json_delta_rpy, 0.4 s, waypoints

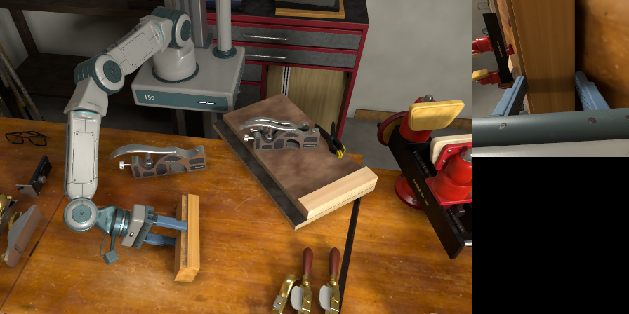R 703 170 46, -20 88 -43, 9 -42 -90, 64. Camera 1214 400 876, -68 -11 -72, -16 99 -1

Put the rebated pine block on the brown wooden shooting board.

{"arm": {"position": {"x": 4.2, "y": -19.2, "z": 17.0}, "rotation": {"roll": -1.8, "pitch": -0.4, "yaw": 0.0}}}
